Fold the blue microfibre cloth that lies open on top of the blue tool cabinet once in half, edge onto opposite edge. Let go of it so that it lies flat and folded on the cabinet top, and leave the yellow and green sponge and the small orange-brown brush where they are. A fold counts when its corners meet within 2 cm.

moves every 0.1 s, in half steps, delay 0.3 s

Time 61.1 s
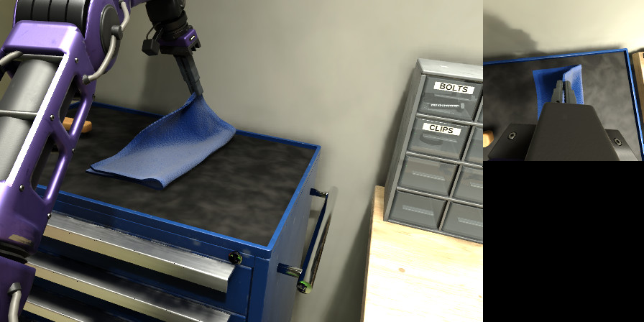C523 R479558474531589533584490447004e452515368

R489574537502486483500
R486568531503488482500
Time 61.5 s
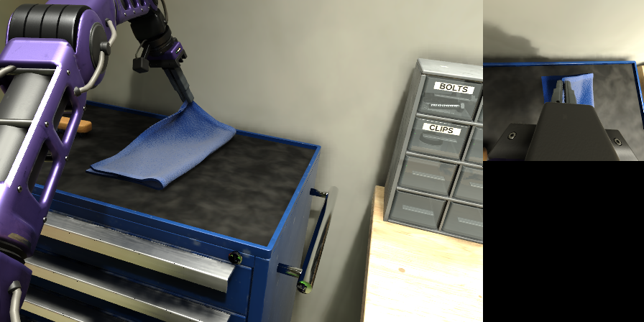C523 R473570484538584539587481454004e446522372

R491522512501498497500
hold
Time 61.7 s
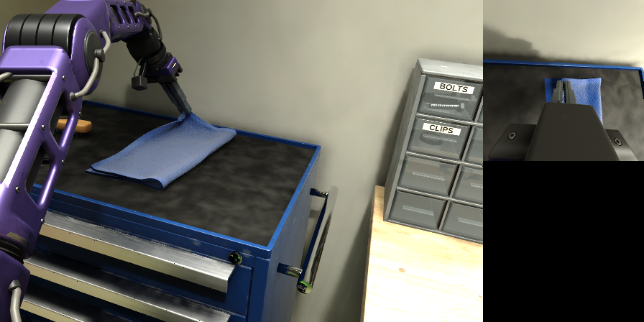C523 R471577487542581541587477457004e444525373

hold
hold
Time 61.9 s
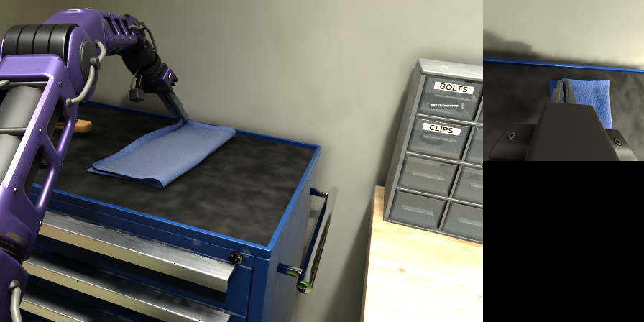C523 R469581490543580542587476458004e443527375

hold
R500500500500500500512
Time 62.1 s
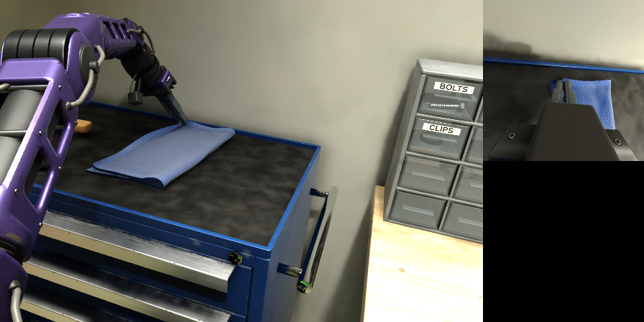C523 R469581490543580543587476458004e443527374

hold
hold
hold
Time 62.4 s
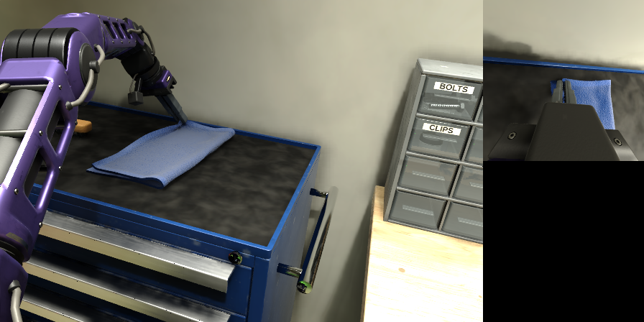C523 R469581490543580543587476458005e443527374

R492500507501496506517
R483500519506494518500
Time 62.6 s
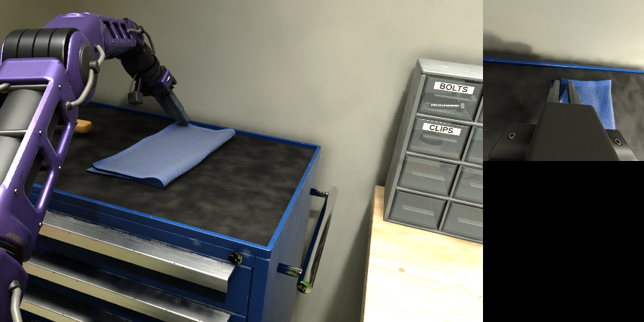C523 R469581490543580543587476458016e443527374

R473502529509492527506
R458504536510490529500
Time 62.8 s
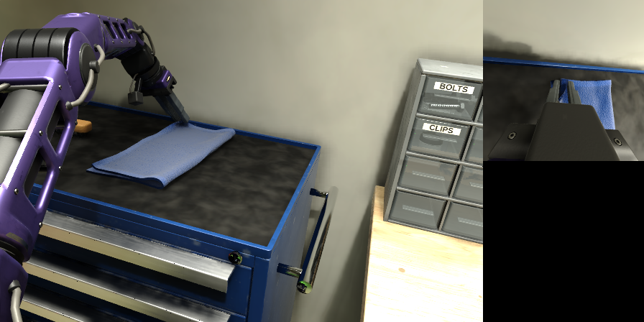C523 R469581490542580543588476458023e444527375

R460508530509492523500
R478516515506496510500
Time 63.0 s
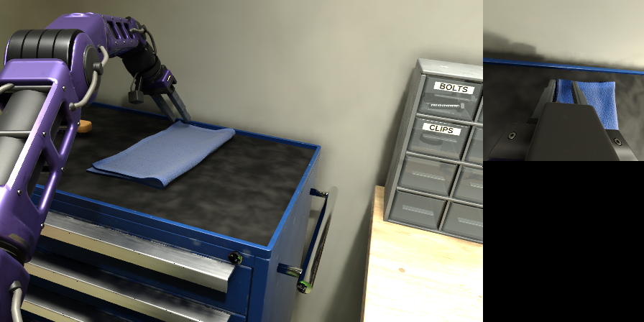C523 R467581493534582546590485460036e446528375

R496514505
hold
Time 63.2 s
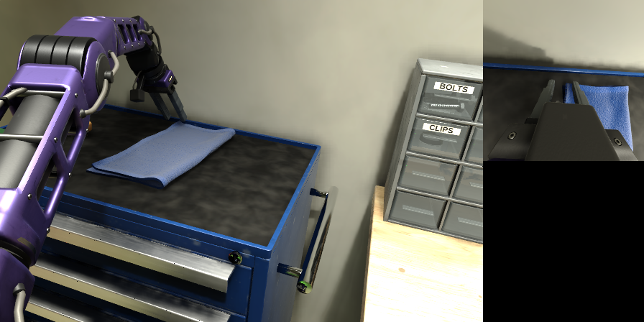C523 R462581496524583550593496463036e448531377

R499482494
R496446481498500501500
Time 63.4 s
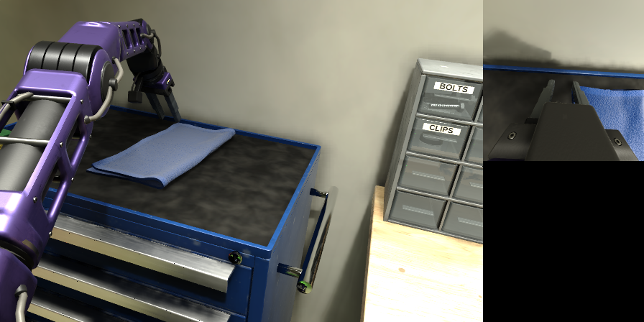C523 R460583497521583552593499463036e448531376

R490426462493500504503
R485426442486500508503
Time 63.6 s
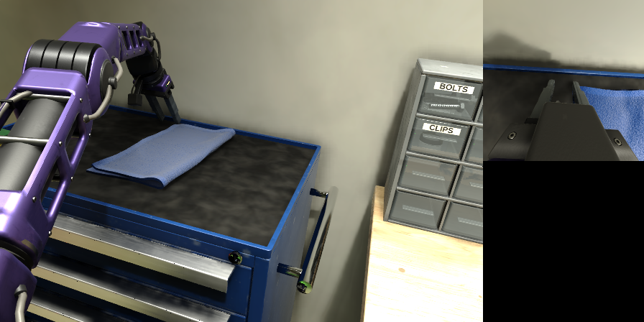C523 R460583497521583552593499463036e448529376

R481436428478500510513
R478444418473500509500
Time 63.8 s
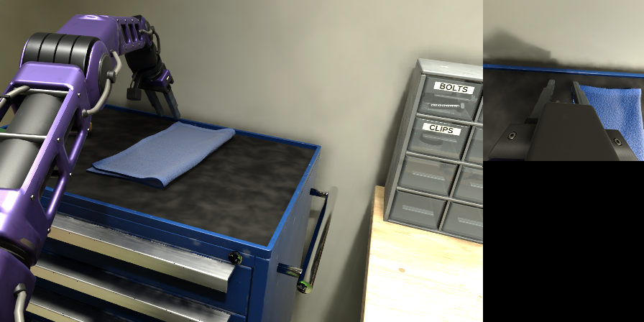C523 R459576495521584551593499464036e448525373

R474454411471500510512
R474458407474500511500
